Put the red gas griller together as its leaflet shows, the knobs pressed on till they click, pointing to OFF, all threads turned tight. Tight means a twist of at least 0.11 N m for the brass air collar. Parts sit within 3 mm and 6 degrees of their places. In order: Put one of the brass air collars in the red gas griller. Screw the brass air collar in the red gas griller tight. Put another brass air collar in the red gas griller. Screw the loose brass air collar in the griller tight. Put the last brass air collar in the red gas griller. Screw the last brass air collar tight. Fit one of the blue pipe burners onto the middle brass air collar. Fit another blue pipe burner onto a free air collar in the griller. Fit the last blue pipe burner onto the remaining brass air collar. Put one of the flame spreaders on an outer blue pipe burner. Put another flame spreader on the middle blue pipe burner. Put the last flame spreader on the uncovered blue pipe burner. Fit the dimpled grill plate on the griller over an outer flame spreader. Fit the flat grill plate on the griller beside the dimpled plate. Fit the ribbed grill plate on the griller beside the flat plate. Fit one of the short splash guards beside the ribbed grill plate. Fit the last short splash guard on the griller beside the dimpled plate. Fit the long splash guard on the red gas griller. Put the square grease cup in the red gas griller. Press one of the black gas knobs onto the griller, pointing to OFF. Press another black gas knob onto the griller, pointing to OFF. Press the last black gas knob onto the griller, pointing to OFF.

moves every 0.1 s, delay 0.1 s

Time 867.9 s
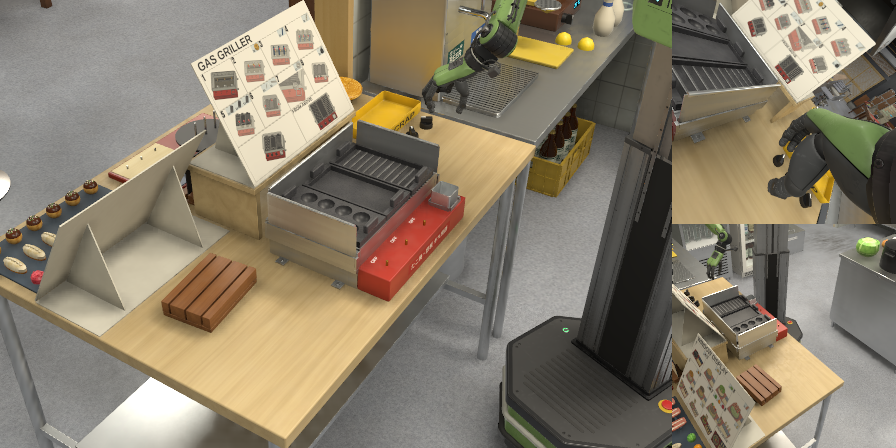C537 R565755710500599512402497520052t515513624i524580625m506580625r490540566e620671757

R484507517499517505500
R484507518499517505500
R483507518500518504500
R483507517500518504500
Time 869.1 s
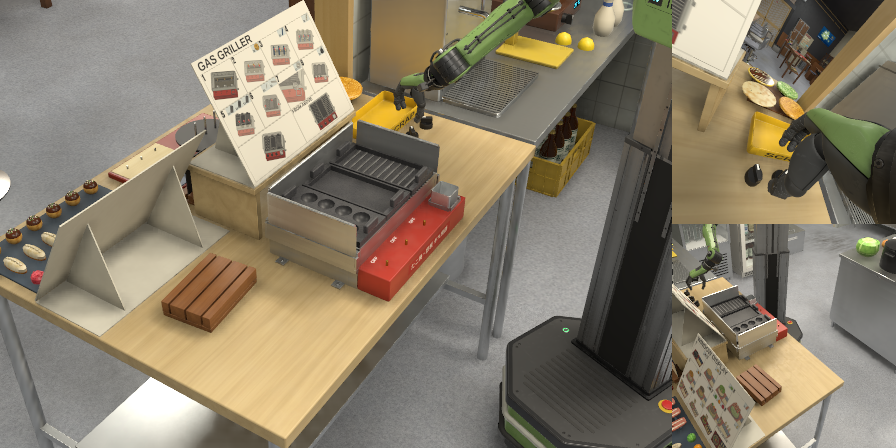C537 R545772732494599511445487582052t515513624i524580625m506580625r490540566e621696740

R495531507496505498500
R499518503
R500505501499500500500
hold
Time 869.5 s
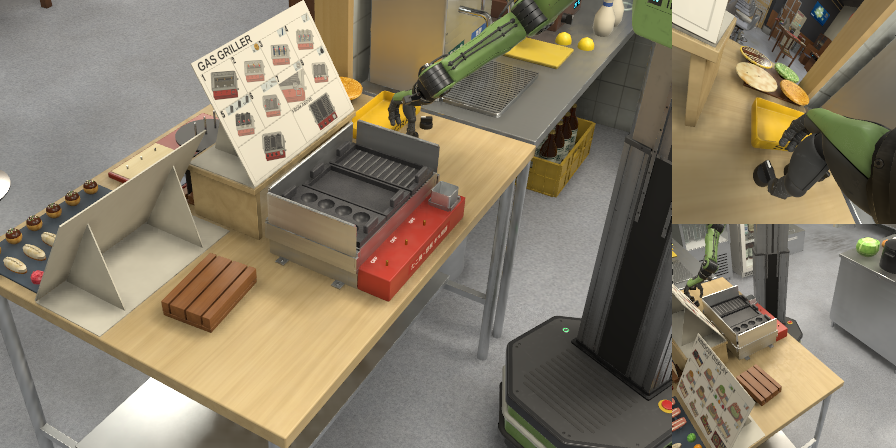C537 R542784735497600506453493588052t515513624i524580625m506580625r490540566e618702732

R500499501
R500502500
R499514500498500499500
R499525500496500498500
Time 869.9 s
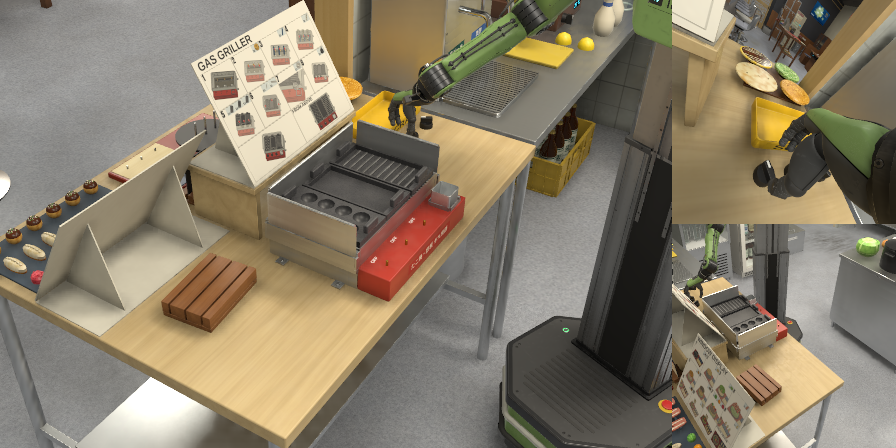C537 R542784735497600506452493588052t515513624i524580625m506580625r490540566e618702732

R499527500496500498500
R500522500497500498500t500505500i500496500m500496500
R500514500t500512500i500488500m500488500
R500507500t500512500i500488500
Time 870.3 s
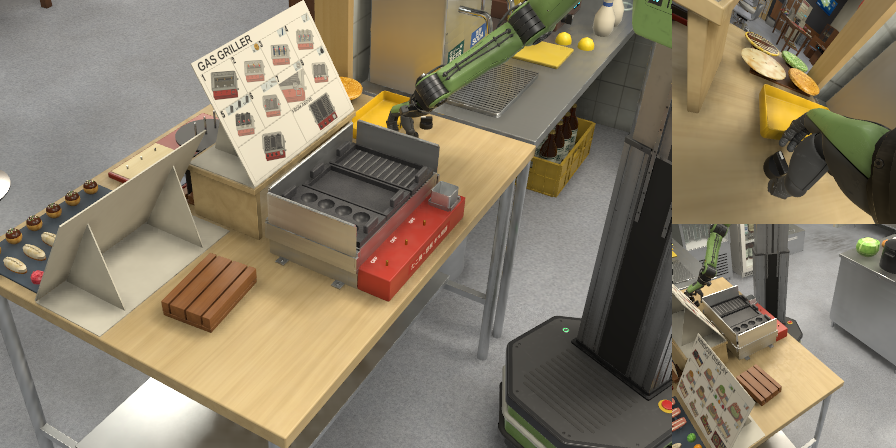C537 R542795735500600501452499588050t515514624i524579625m506579625r490540566e616706725

R500502501500500500500t500511500i500489500m500489500
Rt500499500i500499500m501500500
R501500500t501508498i499496499m500497499r500500499
Rt501518495i499492497m500493497r500500497
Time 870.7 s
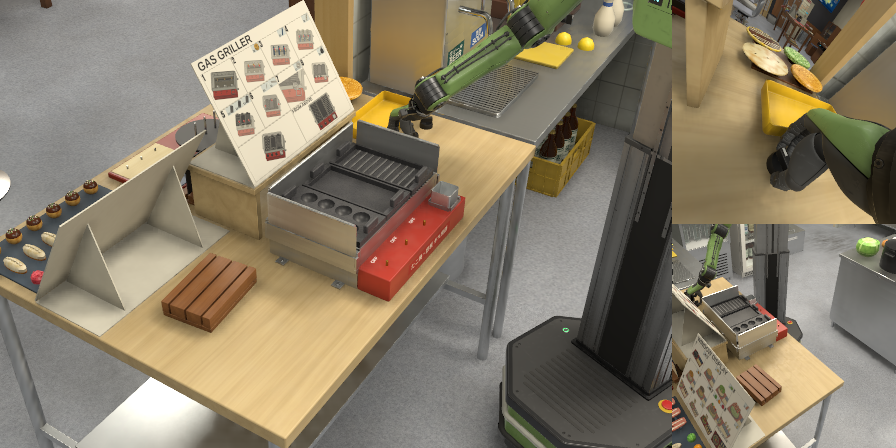C537 R542796735500600500452500588032t515522625i524569626m506569626r490540566e615707723

Rt502524493i499489497m499489496
Ri499489497r500500497
R500497500t502520494r500500497
R500486499502501501500t502516496i498491498m500491497
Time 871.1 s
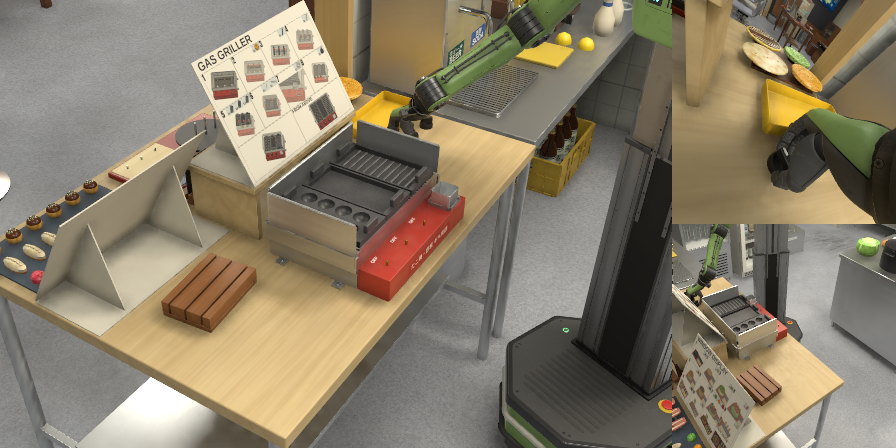C537 R542797735500600500452500588029t515525624i524568625m506569625r490540563e615707724

R499473498504501502500r500500497
R498462496505503502500
R498457494506505502500t502519495i499489498m500490497r500501497
R495457491506509502500t502521494i499488497m500489496
